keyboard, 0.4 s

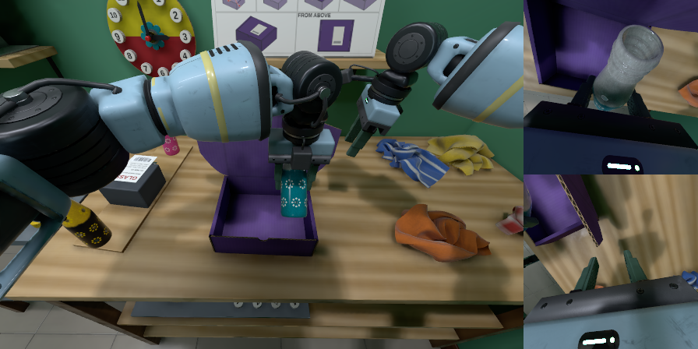R 217 278 405, -18 98 9, 21 -5 98, 46. L 68 310 304, 0 100 0, 100 0 -3, 53. Base. Head 0 43. Camera 1250, 0 68 73, 100 0 0

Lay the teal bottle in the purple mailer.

L> d2 f56 w6 x6
